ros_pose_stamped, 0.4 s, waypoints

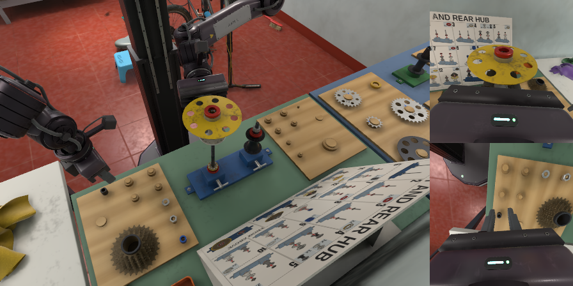R 330 -295 97, -4 16 -99, 98 22 0, 28. L 424 -41 235, 94 -25 -21, -26 -97 0, 24. Base. Camera 746 -216 653, -53 30 -80, 49 87 0
right_pose: {position: {x: 0.3296, y: -0.2950, z: 0.0972}, orientation: {x: -0.622, y: -0.779, z: -0.052, w: 0.066}}
right_gripper: {position: 0.0277}
left_pose: {position: {x: 0.4235, y: -0.0408, z: 0.2351}, orientation: {x: 0.772, y: -0.101, z: 0.623, w: 0.082}}
left_gripper: {position: 0.0236}
base: {forward: 0.0000, left: 0.0000, turn_left: 0.000}

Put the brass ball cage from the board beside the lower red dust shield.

right_pose: {position: {x: 0.3252, y: -0.3252, z: 0.0616}, orientation: {x: -0.483, y: -0.876, z: -0.005, w: 0.009}}
left_pose: {position: {x: 0.4234, y: -0.0408, z: 0.2355}, orientation: {x: 0.771, y: -0.100, z: 0.623, w: 0.082}}
left_gripper: {position: 0.0002}
base: {forward: -0.0002, left: 0.0001, turn_left: 0.000}
